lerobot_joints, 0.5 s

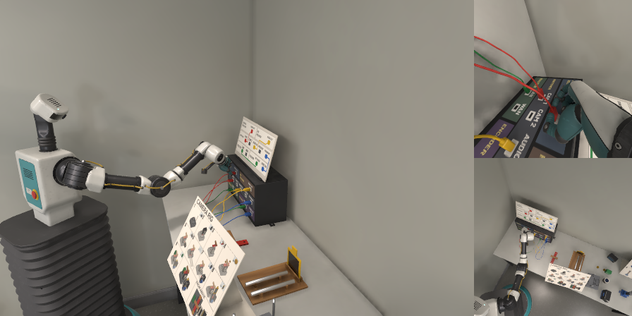R joints 64 24 57 36 -73 -84, 720 -434 174, 53 -40 -75, 55 83 -5, 8, tips 20 30 107, 18 61 108, 6 45 62, -10 43 56, -22 42 51. Torso joints 318. Base. Camera -549 -1360 824, 77 54 -33, 57 -82 -2
{"j1.pos": 63.7, "j2.pos": 23.7, "j3.pos": 57.5, "j4.pos": 35.6, "j5.pos": -73.3, "j6.pos": -83.6, "grip.pos": 8, "thumb_x.pos": 19.7, "thumb_y.pos": 30.4, "thumb_z.pos": 107.1, "index_x.pos": 18.3, "index_y.pos": 61.4, "index_z.pos": 108.3, "middle_x.pos": 6.4, "middle_y.pos": 45.4, "middle_z.pos": 62.4, "ring_x.pos": -10.4, "ring_y.pos": 42.9, "ring_z.pos": 56.1, "little_x.pos": -22.0, "little_y.pos": 42.1, "little_z.pos": 51.0, "t1.pos": 318.0, "forward.pos": 0.0, "left.pos": 0.0, "turn_left.pos": 0.0}

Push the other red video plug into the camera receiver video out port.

{"j1.pos": 67.1, "j2.pos": 23.5, "j3.pos": 51.3, "j4.pos": 35.5, "j5.pos": -71.2, "j6.pos": -86.3, "grip.pos": 0, "thumb_x.pos": 19.6, "thumb_y.pos": 50.9, "thumb_z.pos": 95.6, "index_x.pos": 22.6, "index_y.pos": 39.9, "index_z.pos": 93.9, "middle_x.pos": 6.5, "middle_y.pos": 44.6, "middle_z.pos": 62.5, "ring_x.pos": -10.7, "ring_y.pos": 42.5, "ring_z.pos": 55.7, "little_x.pos": -21.6, "little_y.pos": 41.9, "little_z.pos": 51.4, "t1.pos": 318.0, "forward.pos": 0.2, "left.pos": -0.1, "turn_left.pos": 0.0}
